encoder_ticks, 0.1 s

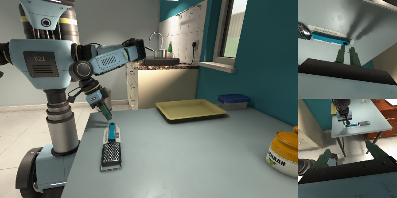R joints 54 27 -27 113 -87 85 -26, 412 -40 229, 4 85 -53, 99 2 10, 110. L joints 102 53 -111 112 -101 97 -32, 417 340 49, 1 41 -91, -100 0 -1, 17. Torso joints 126. Camera 1000 380 328, -92 21 -34, 21 98 2
2660,2358,1738,3339,1058,3015,1751,110,3205,2654,783,3320,896,3150,1680,17,126

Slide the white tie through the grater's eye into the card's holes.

2660,2358,1738,3339,1058,3015,1751,110,3200,2654,782,3319,894,3145,1681,13,126
